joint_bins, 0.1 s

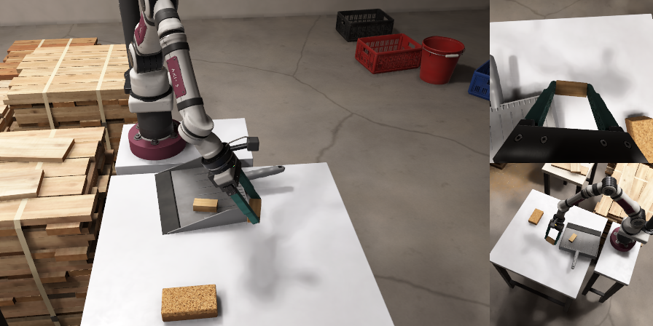R joints 72 40 101 -119 -41 -92, 245 -418 92, 49 -9 -87, -18 -98 0, 59. Camera 140 -1194 801, 8 80 -60, 99 -10 0

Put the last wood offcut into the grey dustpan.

131 120 145 134 127 107 156
